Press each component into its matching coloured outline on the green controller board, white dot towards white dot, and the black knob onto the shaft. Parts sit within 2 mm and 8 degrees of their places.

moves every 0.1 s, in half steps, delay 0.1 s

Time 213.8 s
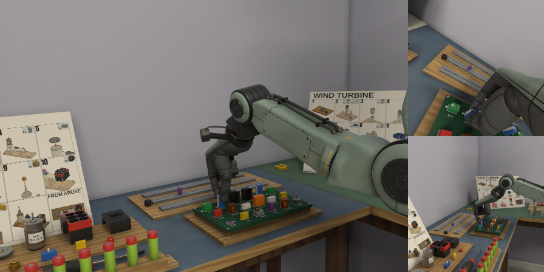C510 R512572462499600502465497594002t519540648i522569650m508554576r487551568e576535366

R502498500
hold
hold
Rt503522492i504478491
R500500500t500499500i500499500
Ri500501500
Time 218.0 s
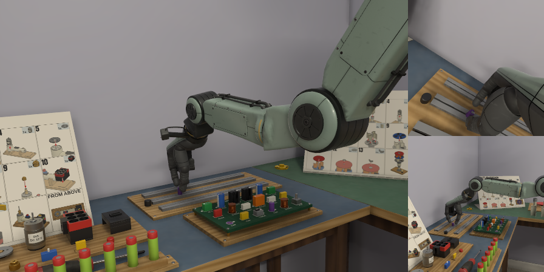C510 R484576494496600506458493590011t519534648i521578650m508552589r487548579e554520395

R500508500i500496500
Rt500503500i501496500
Rt500503500i501496500
Rt500503500i501496500
R500492500t500503500i500496500
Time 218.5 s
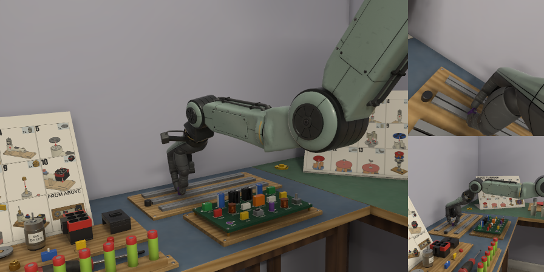C510 R484577494496600507458492590002t520540648i522571650m508552589r487548579e554519395

R502484498t500501500i500498500
R509474487t500503499i500496499m500500499
R516466471500502500500t501508498i501492497m500500497r500500497
R527464450500504500500t501512496i502489495m500500496r500500496
R538470430500504500500i502490496m500500496
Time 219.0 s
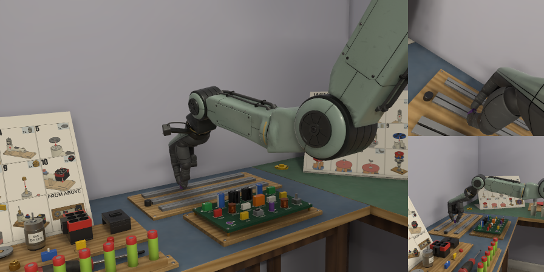C510 R487571490496600507459492591000t520541648i522568650m508552587r487548578e556522392

R545478417500504500500t501512497i502489497m500500496r500500497
R547484413498506498500m500500496r500500497
R549488411498508498500m500500496r500500497
R547492411498508500500m500500496r500501497
R549498411498506500500m500500496r500501497
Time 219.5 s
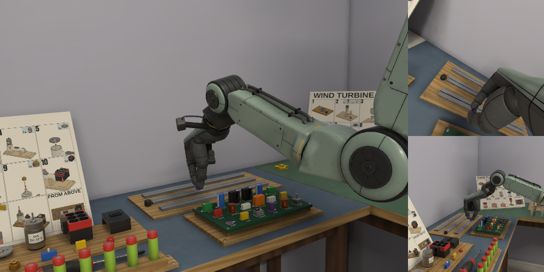C510 R499565466496600508464491593000t519542648i522568650m508552581r487548572e568532373

R549502411498506498500
R549508411498506498500m500501497r500501497
R547512415498506498500
R540520426498506498500
R531526444m500501499r500502499
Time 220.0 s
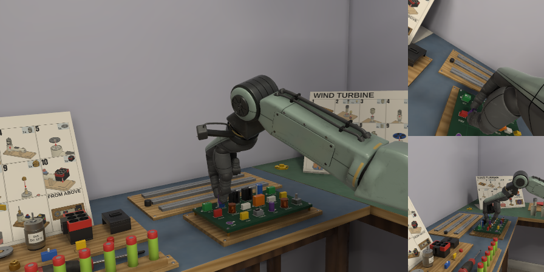C510 R513566443497600508470491595000t519542648i522568650m508553576r487550568e584537353

R518528467
R507526486498500500500
R500516496
hold
hold
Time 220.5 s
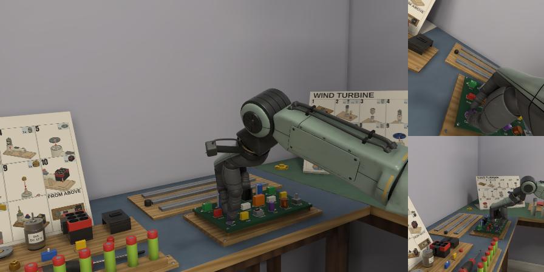C510 R516572436497600507471492595000t519542648i522568650m508554575r487552567e591537346

hold
R500500502500492500500
R500502504498484502500
R500504502
R500504500500496500500
R500506500
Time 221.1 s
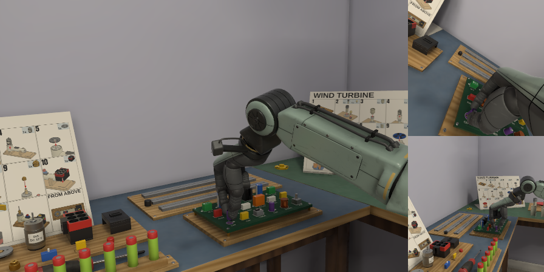C510 R516572437496600506464493593000t519542648i522568650m508554575r487552567e591537346

R500506500t502512496
R500506500
R500506500
R500504500
hold
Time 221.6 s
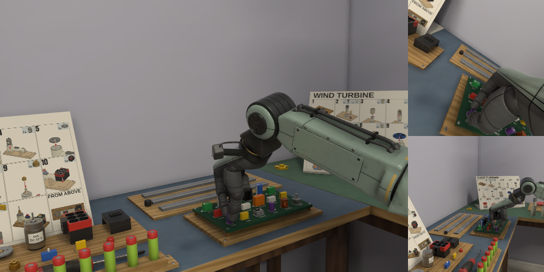C510 R516574437496600506463493593000t519542648i522568650m508554575r487552567e591537346

hold
Rt501506498i500494498
Rt500499500i500499500
Ri500501500
hold
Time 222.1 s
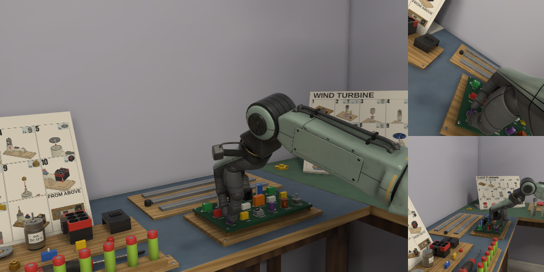C510 R516574437496600506463493593001t519541648i522569650m508554575r487552567e591537346

Rt500500499i500501500
Rt500499500i500501500
Rt500496500i500505500
Rt500495500
Rt500497500i499504500m500500502r500499503
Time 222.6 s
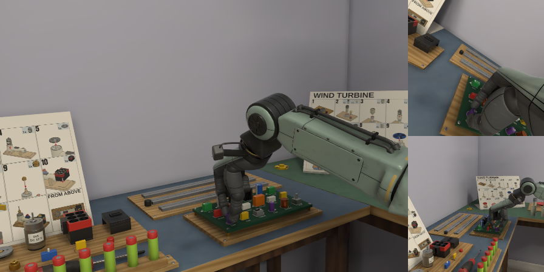C510 R516574437496600506463493593005t519539648i522572650m508554575r487552567e591537346

Rt500500501m500496505r500499506
Rm500500507r500499506
Rm500498506r500499506
R500490500502504500500m499501508r500498505
R502474498504508502500r500498505
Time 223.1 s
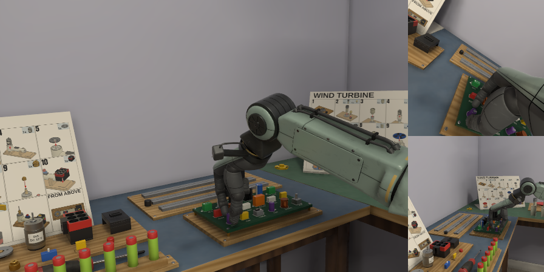C510 R516574437496600506463493593008t519536649i521576650m509552582r487550574e591537346

R504472494504508502500t500505500i500496500m500501505
R509486490t500507500i500494500
R511498489i500494500
R509502490t500506500i501494500
R506502492t500506500i501494500
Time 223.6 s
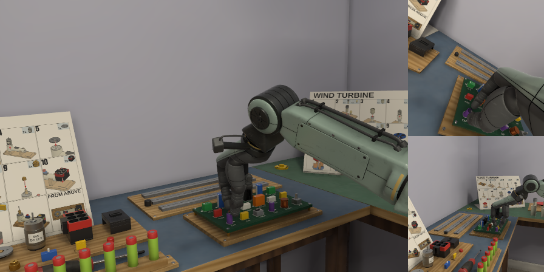C510 R517570435495600509468490594000t519543649i521570651m508552589r487548579e593537344

Rt500506500i501494500
Rt500503499i500496499
R500502500t501508497i501491497m500500498r500500499
R500506500t501512496i502488496m500499496r500500496
R500512500t501506499i501495499
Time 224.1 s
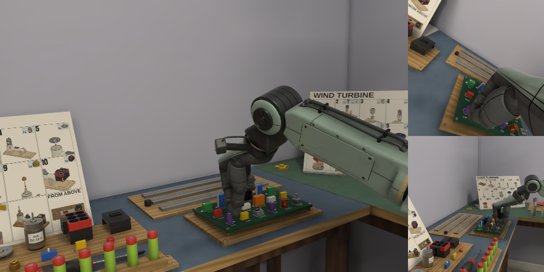C510 R518570434495600508468490594000t519548649i522564650m508553589r487548579e594536343

R500516500m500500496r500500496
R502524498t501505498m500500496r500501497
R504530498t500504498i500498499m500501498r500501499
R504534496m500500501r500500501
R504538496t501506498i501498499
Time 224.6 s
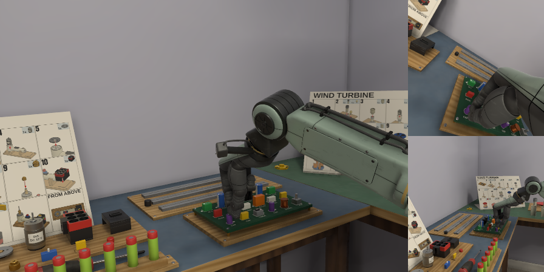C510 R518571434494599510468489594000t519547649i523561650m508552583r487549574e595536342

Rm499500500r499500500
Ri501499500m500500499r500500499
Rt500505498
Rm500500499r500500499
R500532496
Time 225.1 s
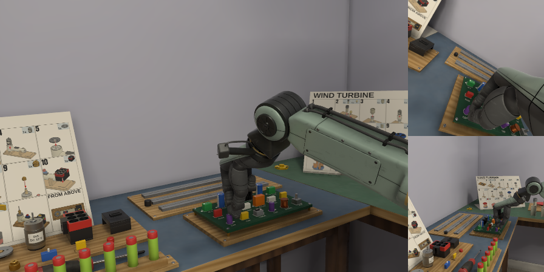C510 R518571434493599511468487594000t519547649i523561650m508552583r486549574e595536342

R500522496
R500510498494500496500t500505498i500500499
R498496498i500499499
R494486504t500502499i500501500
R485480513t500493500i499508501m500500503r500500503
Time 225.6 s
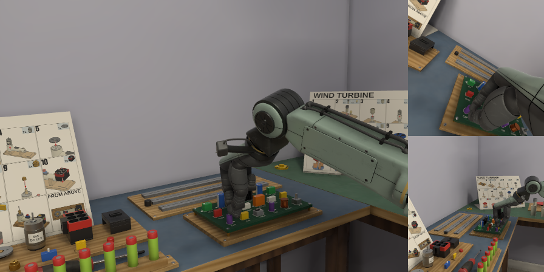C510 R518571434494599509468490594000t519548648i523563650m508552583r486549573e595537343

R468482526t500485500i498516501m500500506r500499505
R449488541500496500500t500483500i498517500m500500506r500499506
R433496554498494498500t500489501m500500503
R422500565498494498500i499505500m500500501
R418502569500494500500t500500501
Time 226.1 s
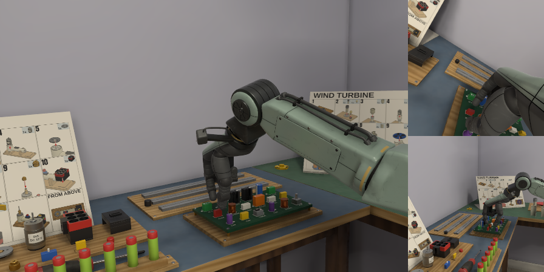C510 R508567443495600508466491594016t519532648i521581651m508552589r486548580e584537354

R416506567500494500500t500501500
R416508567500494500500
R416510569500494500500
R420512567500494500500t500501500
R422514565500494500500
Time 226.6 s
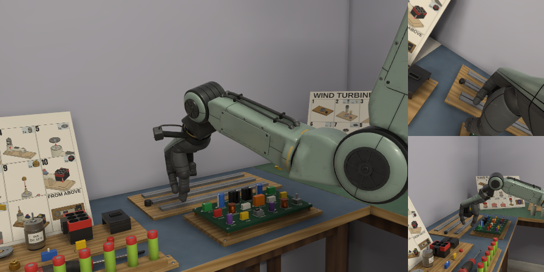C510 R485569462497600506461493592017t519531649i521583651m508552589r486548580e563531374

R426514560502494500500
R435516552502496502500
R449518541502496502500
R468518524
R485514511
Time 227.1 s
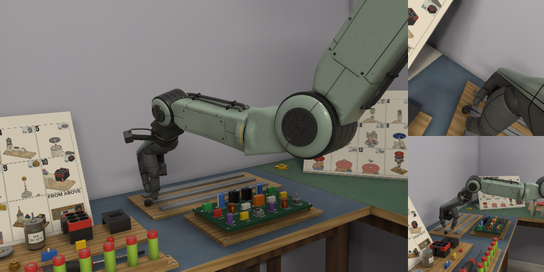C510 R466574477497600505456494590016t519532649i521583651m508552589r486548580e547519389

hold
hold
hold
hold
R500512500
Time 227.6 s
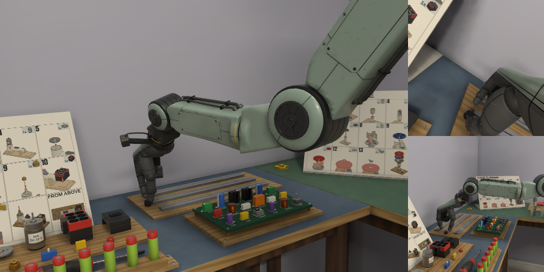C510 R464575479497600506456493589016t519532649i521583651m508552589r486548580e545518391

R500522500498502500500t500501500i500497500
R500522500t500505500i500494500
R500516502i500494500
Rt500504500i500494500
Rt500504500i500494500
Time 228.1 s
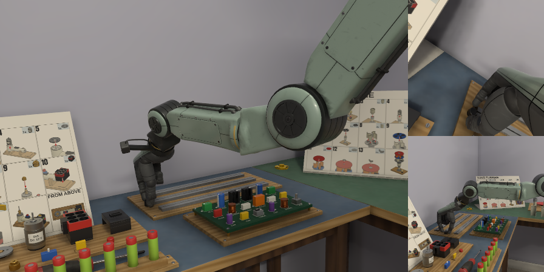C510 R464580479497600505457494590009t519536649i521578651m508552589r486548580e545517391

Rt500504500i501494500
Rt500504500i501494500
R500494500t500502499i501495498
R502484498t501507498i501491497m500500498r500501497
R512468497t502513496i502487495m500500496r500500496
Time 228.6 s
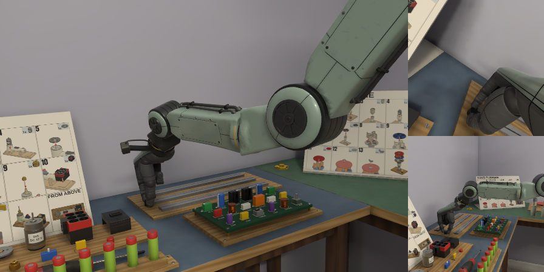C510 R464579479497600505457494590004t519538649i521572651m508552589r486548580e545517391

R528456496t502514496
R557454491t502514496i502487496m500500496r500500497
R581460487m500500496r500500497
R597468484500502500500m500500496r500500497
R603476482i502486495m500500496r500501497
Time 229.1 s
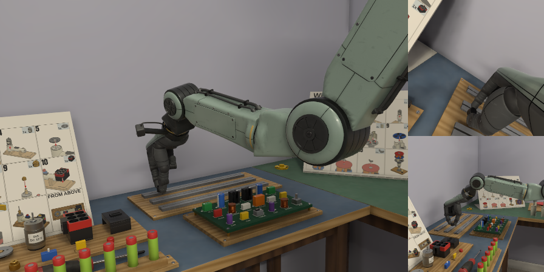C510 R473570477497600505457494590003t519539649i521570651m508552584r486548575e553524386

R607484482498502498500m500500496r500501497
R609490483498504498500
R607494482t502513496i502487496m500501497r500501497
R609496483500502500500
R609498481500502500500
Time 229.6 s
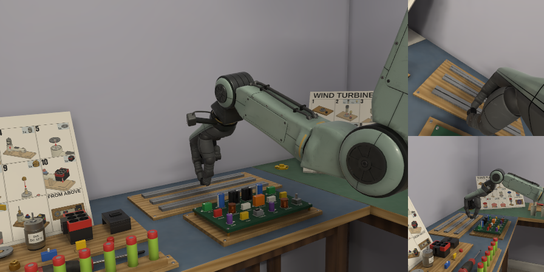C510 R502564472496600506459493591003t519539649i521570650m508553578r486549571e570532375

R609500481498504498500t502513496m500501499r500502498
R607502482
R607504482498502498500
R607506482500502498500
R605508484500504500500
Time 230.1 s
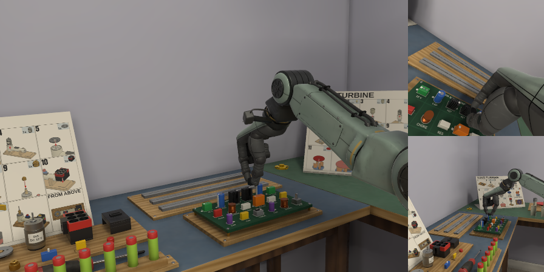C510 R534564467496600506461494592004t519539648i521571651m508554576r486552567e583536362

R593510486
R577512487
R551516491
R526516498
R510510499
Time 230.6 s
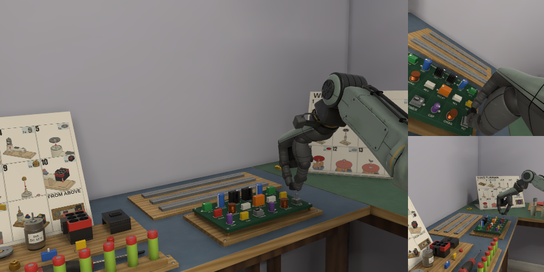C510 R557567463496600506462493592004t519539648i521571651m508555576r486552567e587537352

R502504500
R500500500500502498500
hold
hold
R500502502500498500500
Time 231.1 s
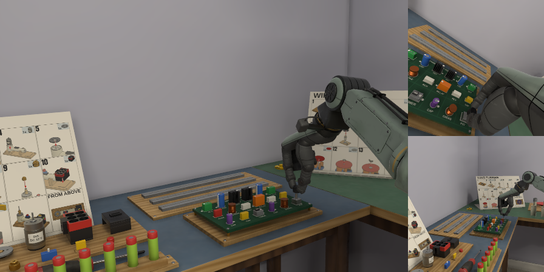C510 R559568463497600506463494593004t519539648i521571651m508555576r486552567e588537351

R500504502
R500506502
R500506500
R500506500
R500506500
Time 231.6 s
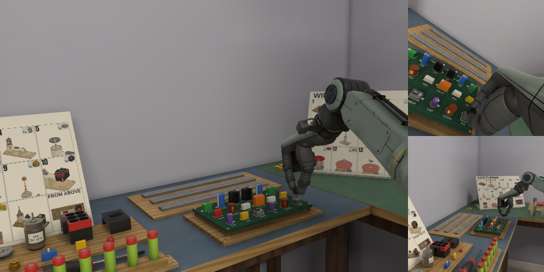C510 R559569463497600506462494592004t519539648i521571651m508555576r486552567e588537352

hold
hold
hold
R500504500t503524492i504476491m500499501r500499502
R500508500t506538483i508463481
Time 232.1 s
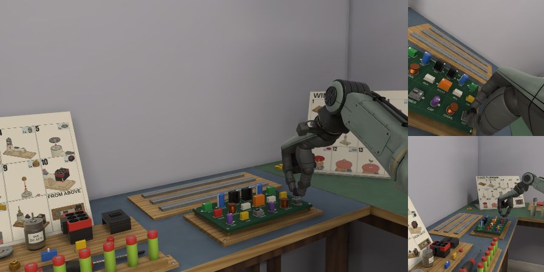C510 R559570463497600506462494592004t519539648i521570651m508555576r486552567e588537351

R500510500t507543479i509458477r500500501
R500512500t507543479r500500499
R500514500i509458477m500500499
R500522500r500500499
R500528500
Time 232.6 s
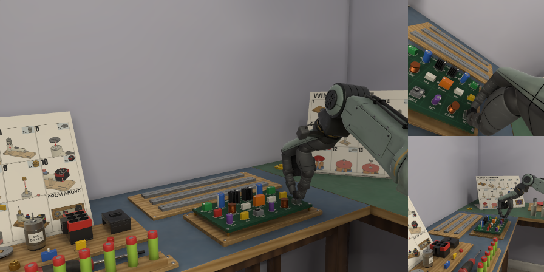C510 R559572463497600506462493592002t519541648i521570650m508554577r486551568e588537351

R500536500t506542479i509457475
R500536500
R500534500
R500524500
R500514500
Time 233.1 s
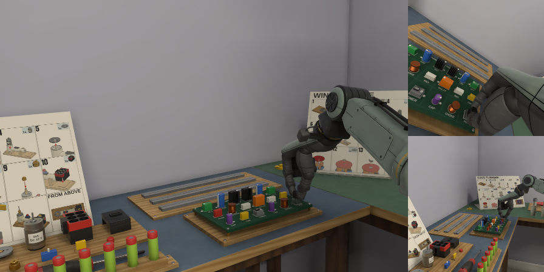C510 R559573463496600507463492592002t519540648i522569650m508554576r486551567e588537350

R500508500
R500504500
R500504500
hold
hold
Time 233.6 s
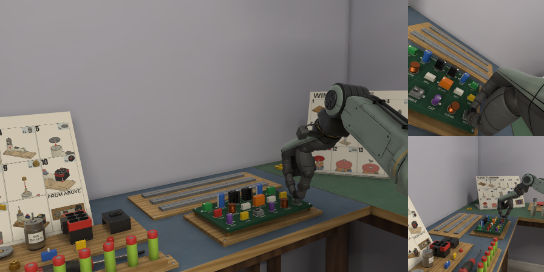C510 R559572463497600506463493592002t519540648i522569650m508554576r486551567e588537351

R500502500t503523492i504477491
R500500500t500499500i500499500
Ri499500500
Ri499500500
R500500500t500500499i500500499
Ri500500499
R500492500t500496500i499504499m500500501r500500501
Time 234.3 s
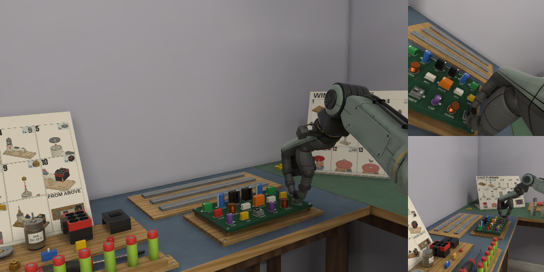C510 R559572463497600506462494592006t519537648i522572651m508554576r486551567e588537351

R500482500t500494500i499508499m500498504r500498506
R504470494500498500500t500496501m500499508r500497508
R511458489500496500500t500499501m500500505r500498508
R517444481496492498500t500497501i499504501m500500503r500499506
R522432475494490498500t501494500i499506501m500500503
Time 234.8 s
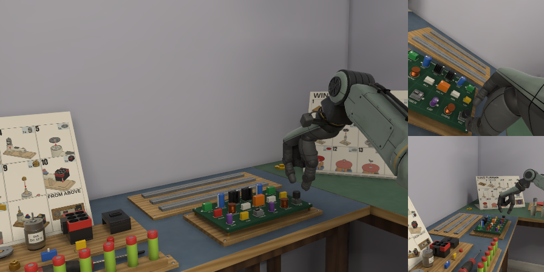C510 R560564461497600505460494592015t519532649i521580649m508552583r486548576e588537351

R524428469494488498500r500500502
R526428467494486498500t500497500m500500503
R526436469494486498500m500500503
R522450475494488496500
R515470483m500500503
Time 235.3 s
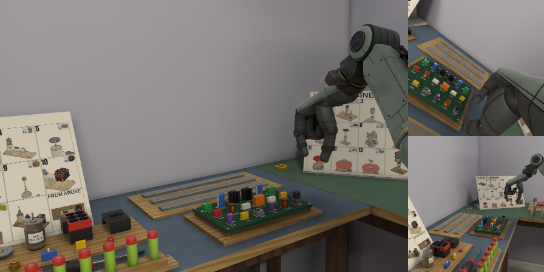C510 R567545453499600502450498586023t519526649i520586650m508552587r486548579e588537356

R509486489496496500500m500501502
R506496492
hold
R500500500
hold
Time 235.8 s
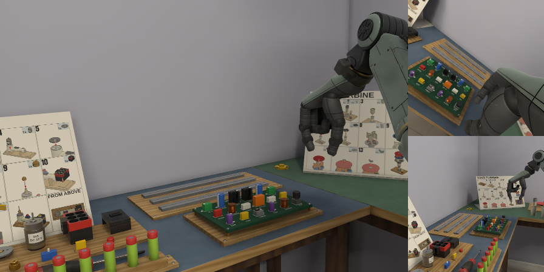C510 R569542450500600500447500585024t519527649i520586650m508553589r486548579e588536359

hold
hold
hold
hold
hold
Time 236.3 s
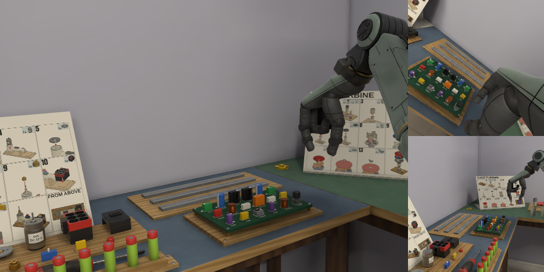C510 R569542450500600499447500585024t519527649i520586650m508553589r486548579e588536359

hold
hold
hold
hold
hold
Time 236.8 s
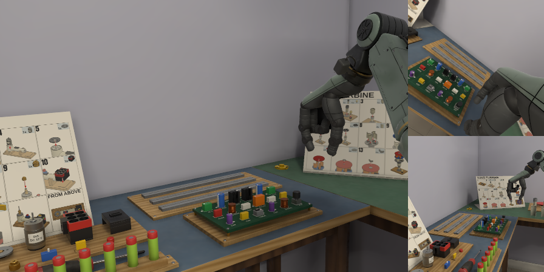C510 R569542450500600499447500585024t519527649i520586650m508553589r486548579e588536359

done
